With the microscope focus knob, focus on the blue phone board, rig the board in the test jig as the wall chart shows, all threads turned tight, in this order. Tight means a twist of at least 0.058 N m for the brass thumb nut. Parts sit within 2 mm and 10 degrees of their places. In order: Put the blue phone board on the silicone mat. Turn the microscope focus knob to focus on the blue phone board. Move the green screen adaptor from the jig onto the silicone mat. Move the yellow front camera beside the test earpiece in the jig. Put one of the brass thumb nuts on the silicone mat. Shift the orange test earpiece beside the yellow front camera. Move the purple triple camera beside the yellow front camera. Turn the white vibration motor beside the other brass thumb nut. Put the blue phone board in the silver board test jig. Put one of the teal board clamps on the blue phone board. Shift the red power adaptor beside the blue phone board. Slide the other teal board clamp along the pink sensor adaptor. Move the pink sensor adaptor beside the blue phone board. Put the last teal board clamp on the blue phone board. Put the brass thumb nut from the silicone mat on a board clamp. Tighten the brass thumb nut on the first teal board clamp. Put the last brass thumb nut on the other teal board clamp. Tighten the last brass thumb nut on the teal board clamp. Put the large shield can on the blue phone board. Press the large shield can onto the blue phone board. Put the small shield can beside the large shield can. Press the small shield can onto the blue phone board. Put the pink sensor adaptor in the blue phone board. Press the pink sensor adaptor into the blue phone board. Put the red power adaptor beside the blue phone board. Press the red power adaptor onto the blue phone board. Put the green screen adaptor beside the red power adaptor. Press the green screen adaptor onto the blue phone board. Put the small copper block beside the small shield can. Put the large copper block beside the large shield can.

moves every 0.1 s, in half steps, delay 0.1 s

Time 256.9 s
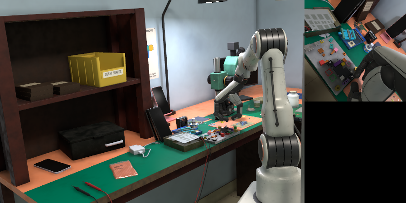C513 R581629666518597487416522549002t524550654i525584657m509562604r486558593l469556583e596532565

R430496446497556495500r500499501
R434498446498554498500
R434498446500552498500
R438500449500550500500
R439502452502548502500
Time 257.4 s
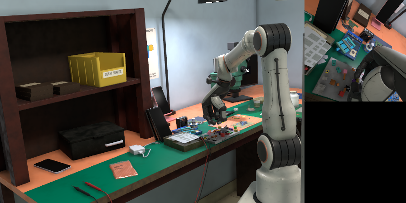C513 R562629652514596476452528583002t524550654i525584657m509561605r486557594l470555584e592527546

R445502453503546503500
R454502459514538503500
R467502466521530505500
R471502467525526506500
R479502477519518506500
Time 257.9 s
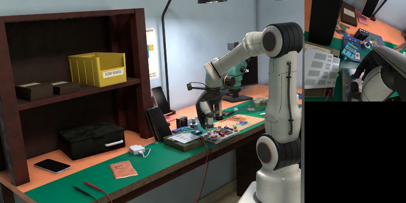C513 R550630641503599485484515598002t524550654i525584657m509561605r486557594l470555584e596527531

hold
hold
hold
R500498500
hold
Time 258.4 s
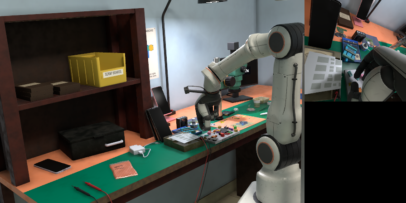C513 R547630640501600491489509599002t524550654i525584657m509561605r486557594l470555584e599527526

R500504500
R500520500500502500500
R500532500
R500532500
R500524500
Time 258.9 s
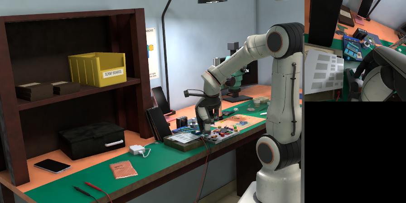C513 R547635640501600490490510599002t524550654i525584657m509561605r486557594l470555584e598527528

R500516500
R500510500
hold
hold
hold
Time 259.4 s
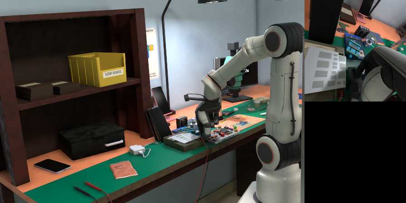C513 R547638640501600491490509599002t524550654i525584657m509561605r486557594l470555584e597527530

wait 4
R502500500t500504500i500496500
Rt500505500i500495500
Ri500495500
Rt501503500i501495500
Rt500503500i501494500
Rt500499500i500499499
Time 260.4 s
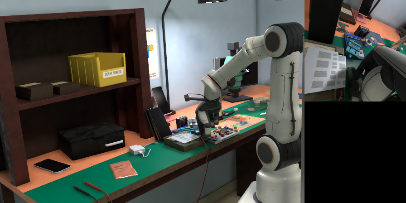C513 R547638640501600491490509599000t524554655i526579657m509561605r486557594l470555584e597527529

Rt501503497i501496496m500500498r500500498l500500499
Rt501507496i501493495m500499495r500500496l501500496
R500496500t501509495i501492496r500500496
R500486500m500500495r500500496l501501496
R500478500t502510495m500500495r500500496l501501496
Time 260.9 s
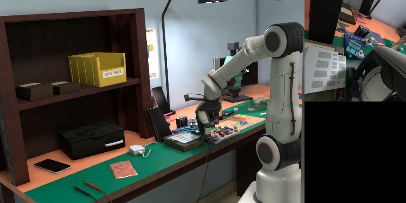C513 R547638640501600491490509599000t524553655i526578657m509561601r486557590l470555581e597527529

R500472498m500500496r500500496
R503470503500498500500m500500496r499501496l500501497
R516470518500488500500i502491495m500500496r499501496l500501497
R529476533498478502500m500500496r500501496l500501497
R538486541498472502500m500501497r500501497l500501497
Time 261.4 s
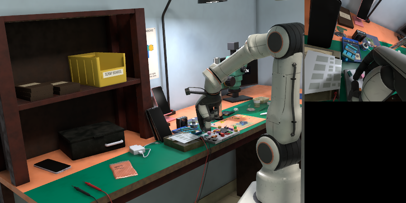C513 R549631641501600491486509599000t524554655i526578657m509561594r486557584l470557575e598527527

R539494544500470502500
R541498546502468502500m500502498r499502498l500501499
R543500546502466502500
R543502546502468502500
R538504543502472502500m500501499r500502499
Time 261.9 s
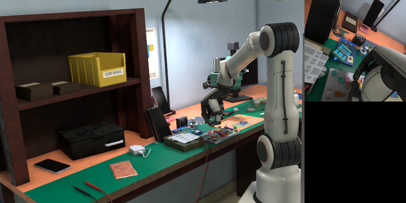C513 R559629653502599490458510590000t524554655i526578657m509563590r486559580l469559572e594526536

R531506536502476502500
R518504518502486502500
hold
hold
hold
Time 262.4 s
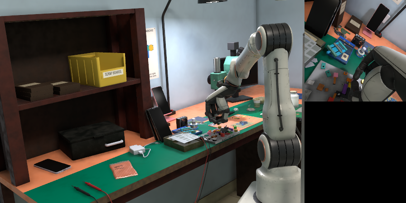C513 R566630661501600491443508582000t524554655i526578657m509564589r486561579l469559572e594527546

hold
hold
R498500498
hold
hold
R500502498
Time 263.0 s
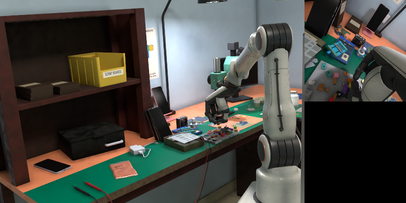C513 R566630661501600491443508582000t524554655i526578657m509564589r486561579l469559572e594527545

R502516498500498500500
R504532499502494500500
R502532498
R500522498
R500510500
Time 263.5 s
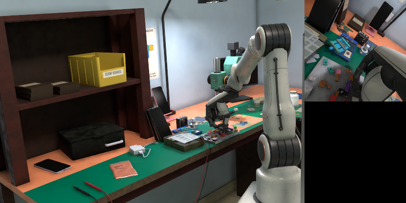C513 R566636661501600492441507580000t524554655i526578657m509564589r486561579l469559572e594527548

R500506500
R500502498
R500502498
hold
hold
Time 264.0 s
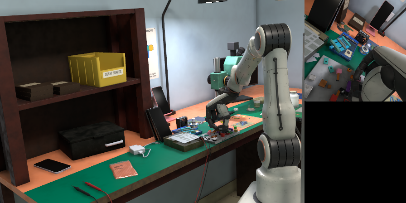C513 R566637661501600492441507581000t524554655i526578657m509564589r486561579l469559572e594527548

R500502500
hold
R500504498
R500502498
hold
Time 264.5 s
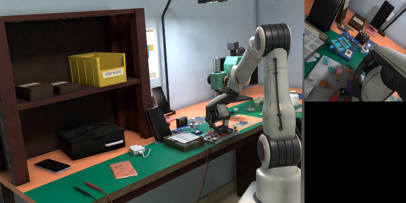C513 R566638661501600492441507581000t524554654i526578657m509564589r486561579l469559572e594528548

hold
Rt501505498i501496498
Rt500500501i500499500
Rt500499500i500501500
Rt500498500i500502500
Rt500497500i500503500
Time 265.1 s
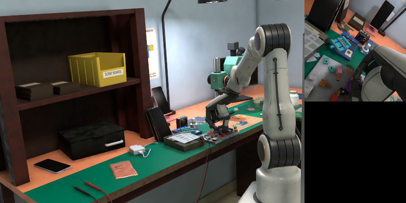C513 R566638660501600492441507581000t525553655i527578657m509564589r486561579l469559572e594528548

Rt500496500i499504500m500500501r500500501l500500501
Rt500496500i499506500m500499507r500496504l500499502
Rm500499508r500497508l501497507
Rm499500508r500499506l501498504
Rm499500508r500500504l501498508
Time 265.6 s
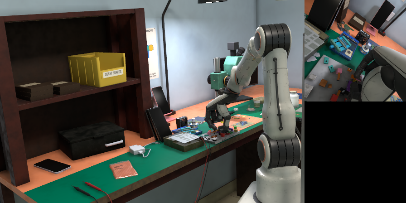C513 R566638660501600492441507581005t524548655i526585657m509563595r486557584l469557576e594528548

R500494500m500500503r500500503
R500484500m500500503r500500503
R500474498m500500503r500500503l501500502
R500470498m500499504r500500503
R500472502495508497500r500500503
